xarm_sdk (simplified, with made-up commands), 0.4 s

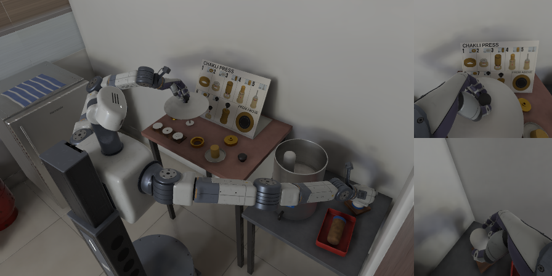R 656 -775 129, 71 11 -69, 16 -99 0, 37, tips 15 11 124, 15 82 126, 7 44 74, -10 40 66, -22 40 59. L 518 48 432, 14 -53 -84, -97 -26 0, 25, tips 15 -26 125, 20 -66 125, 4 -65 126, -13 -58 120, -28 -62 110. Base. Camera -380 -789 1210, 59 48 -65, 57 -82 -8
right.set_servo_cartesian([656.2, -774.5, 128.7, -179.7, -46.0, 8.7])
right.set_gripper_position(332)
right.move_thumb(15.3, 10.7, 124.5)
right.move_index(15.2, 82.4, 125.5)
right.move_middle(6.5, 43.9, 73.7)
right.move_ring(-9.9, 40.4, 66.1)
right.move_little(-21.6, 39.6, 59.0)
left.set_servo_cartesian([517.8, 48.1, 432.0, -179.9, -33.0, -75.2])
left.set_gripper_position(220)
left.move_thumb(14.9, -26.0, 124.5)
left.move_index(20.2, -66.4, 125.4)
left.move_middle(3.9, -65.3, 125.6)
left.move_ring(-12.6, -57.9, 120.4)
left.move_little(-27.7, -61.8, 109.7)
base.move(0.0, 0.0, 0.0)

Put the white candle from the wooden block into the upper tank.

right.set_servo_cartesian([664.1, -773.8, 118.8, -180.0, -46.0, 8.8])
right.set_gripper_position(255)
right.move_thumb(15.2, 16.3, 124.4)
right.move_index(15.2, 74.3, 125.5)
right.move_middle(6.5, 43.9, 73.8)
right.move_ring(-10.0, 40.5, 65.8)
right.move_little(-21.4, 39.6, 59.0)
left.set_servo_cartesian([517.3, 48.3, 433.0, -179.9, -33.0, -75.2])
left.set_gripper_position(90)
left.move_thumb(18.9, -51.2, 116.4)
left.move_index(20.2, -49.4, 119.4)
left.move_middle(4.7, -57.1, 122.4)
left.move_ring(-12.8, -58.7, 120.8)
base.move(-0.1, 0.1, 0.0)
